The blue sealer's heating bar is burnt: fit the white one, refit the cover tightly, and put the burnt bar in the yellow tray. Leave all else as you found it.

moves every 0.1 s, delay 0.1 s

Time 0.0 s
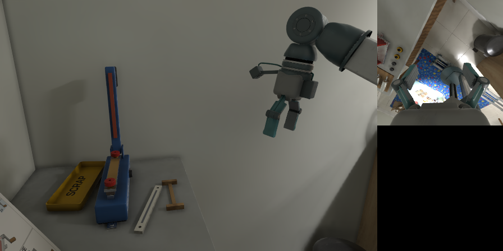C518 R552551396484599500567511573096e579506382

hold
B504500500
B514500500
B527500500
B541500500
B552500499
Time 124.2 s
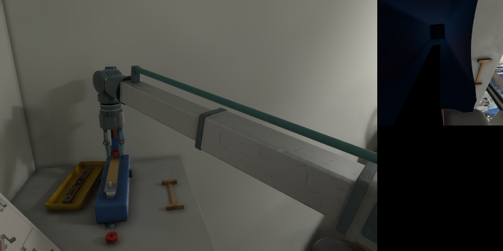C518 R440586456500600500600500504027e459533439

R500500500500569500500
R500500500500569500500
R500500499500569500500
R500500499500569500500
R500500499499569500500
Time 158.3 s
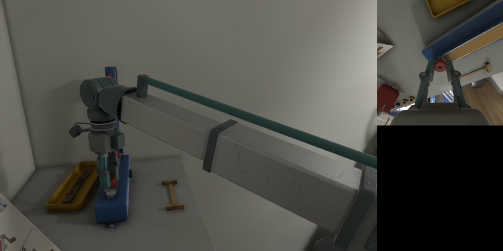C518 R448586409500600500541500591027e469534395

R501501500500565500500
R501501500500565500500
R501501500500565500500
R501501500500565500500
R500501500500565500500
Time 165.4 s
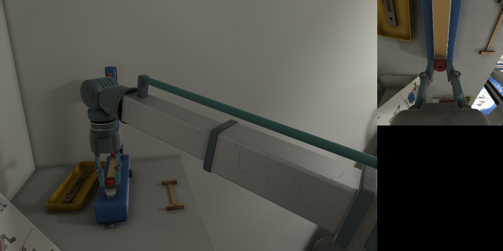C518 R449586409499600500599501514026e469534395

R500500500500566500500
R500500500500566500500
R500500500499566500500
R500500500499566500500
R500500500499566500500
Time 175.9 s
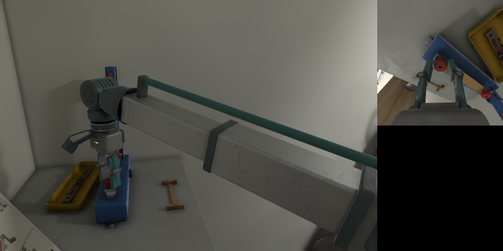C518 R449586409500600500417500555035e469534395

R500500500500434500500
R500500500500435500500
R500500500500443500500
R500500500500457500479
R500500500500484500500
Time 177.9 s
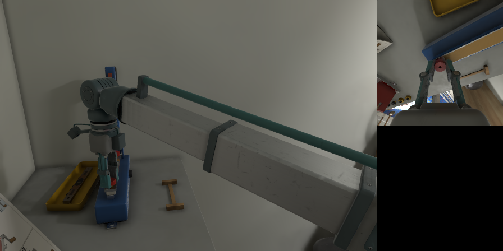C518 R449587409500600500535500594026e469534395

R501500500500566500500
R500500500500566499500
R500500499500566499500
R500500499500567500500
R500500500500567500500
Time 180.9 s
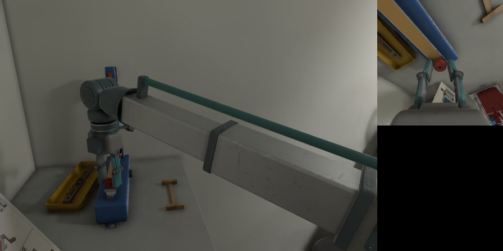C518 R449587409500600500594500465035e469535395

R500500500500434499500
R500500500500434499500
R500500500500434499500
R500500500500434500500
R500500500500434500500
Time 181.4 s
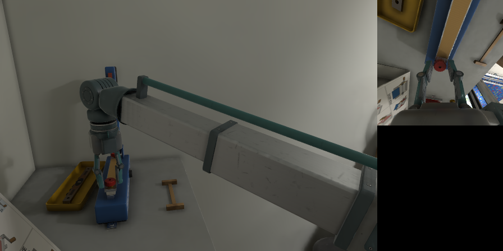C518 R449587409500600500582500557035e469535395

R500500500500434500500
R500500500500433500500
R500500500500433500500
R500500500500434500500
R500500500500434500500
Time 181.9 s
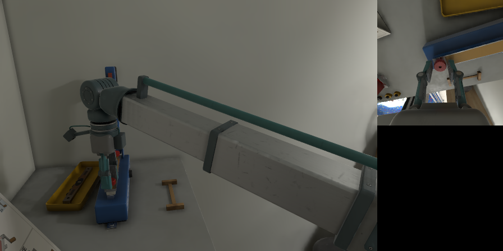C518 R449587409500600500498500600035e469535395

R500500500500434500500
R500500500500434500500
R500500500500434500500
R500500500500434500500
R500500500500434500500
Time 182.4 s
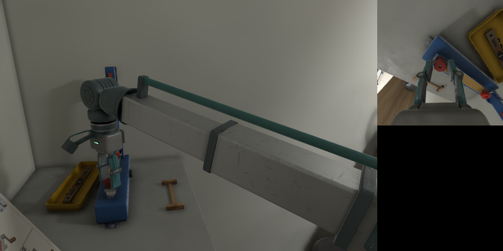C518 R449587409500600500417500555035e469535395

R500500500500434500500
R500500500500435500500
R500500500500443500500
R500500500500457500480
R500500500500484500500
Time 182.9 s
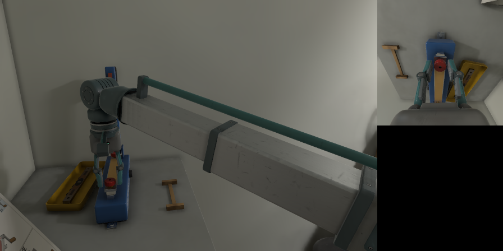C518 R449587409500600500406500467035e469535396

R500500500500511500500
R500500500500537500500
R500500500500554500500
R500500500500563500500
R500500500500565500500
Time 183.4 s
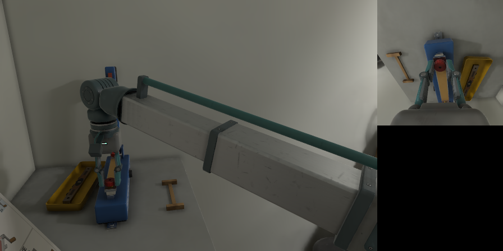C518 R449587409500600500400500499027e469535395

R500500500500566500500
R500500500500566500500
R500500500500566500500
R500500500500566500500
R501500500500566500500
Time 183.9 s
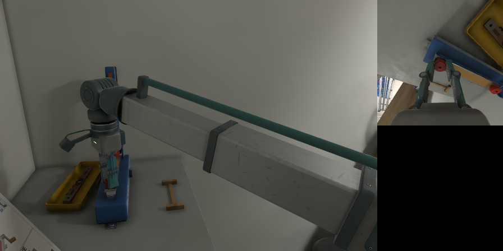C518 R449587409500600500442500582026e469535395

R501500500500566500500
R501500500500566500500
R501500500500567500500
R501500500500567500500
R501500500500567500500
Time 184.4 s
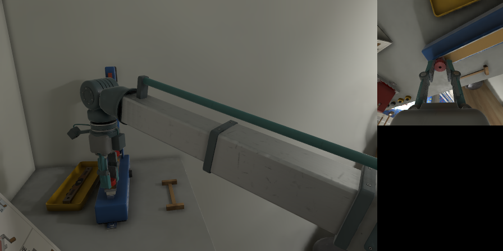C518 R448587409500600500535500594026e469535395

R501500500500566500500
R501500500500566500500
R500500500500566500500
R500500499500566500500
R500500499500566500500
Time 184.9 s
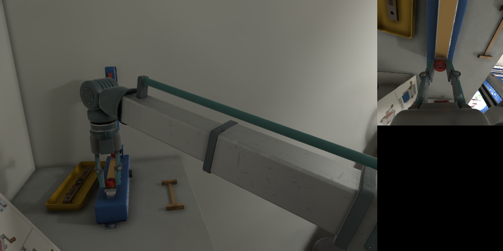C518 R449587409500600500597500523026e469535395

R500500500500566500500
R500500500500566500500
R500500500500567500500
R500500500500567500500
R500500500500487500500
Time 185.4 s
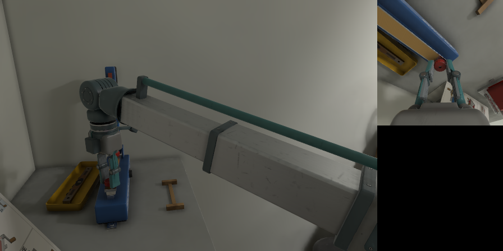C518 R449587409500600500575500434026e469535395

hold
hold
hold
hold
R500500500500503500500
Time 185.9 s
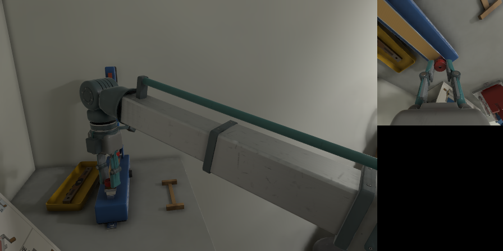C518 R449587409500600500587500450026e469535395

R500500500500508500500
R500500500500513500500
R500500500500515500500
hold
hold
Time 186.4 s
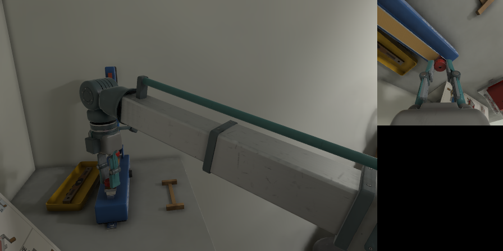C518 R449587409500600500580500440026e469535395

R500500500500503500500
hold
hold
R500500500500502500524
hold
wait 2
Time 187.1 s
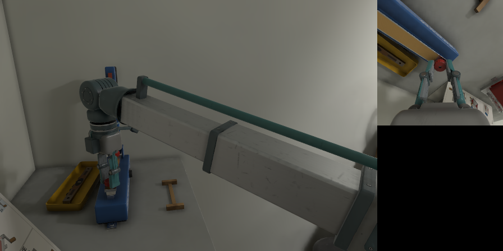C518 R449587409500600500578500438026e469535395

hold
hold
hold
hold
R500498500
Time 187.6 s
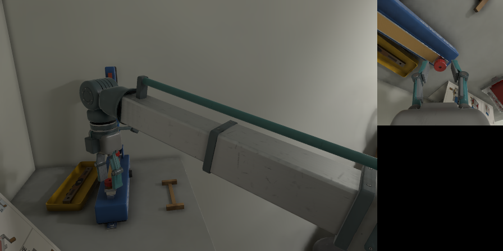C518 R449587409500600500577500437050e469535395

R500486500500499501500
R501471500501498502500
R504455497504495506500
R510446493507492509500
R522448484510489512500
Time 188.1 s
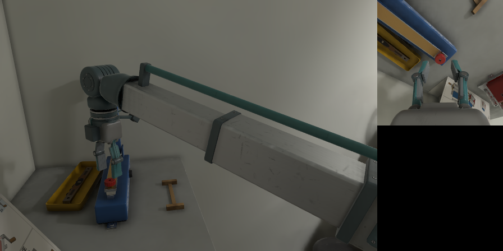C518 R449577409496600503579505439050e470528394

R534455477511489512500
R543462470511489512500
R545467469510489511500
R539473473509491509500
R530480479507493507500
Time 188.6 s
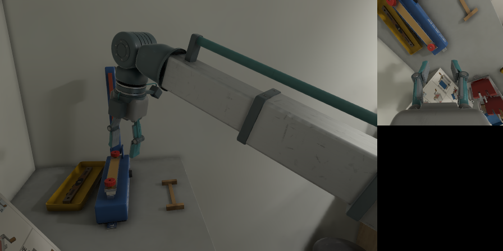C518 R464558398478596516585527455050e494513378

R518488488504496504500
R508495494502498502500
hold
hold
hold
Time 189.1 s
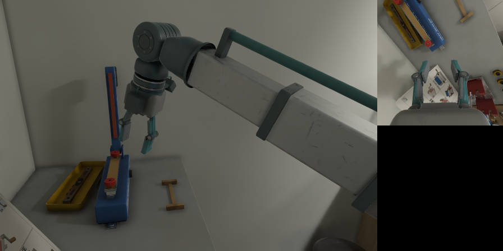C518 R470554394472594520586534461050e506510370

hold
hold
hold
hold
hold
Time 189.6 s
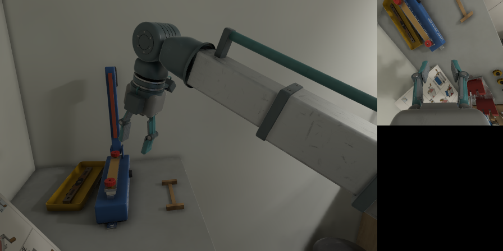C518 R470554394472594519586534461050e505511370

hold
hold
hold
hold
hold
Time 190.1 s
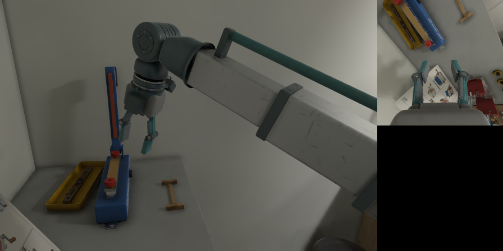C518 R470554394472594519586534461050e505511370

done
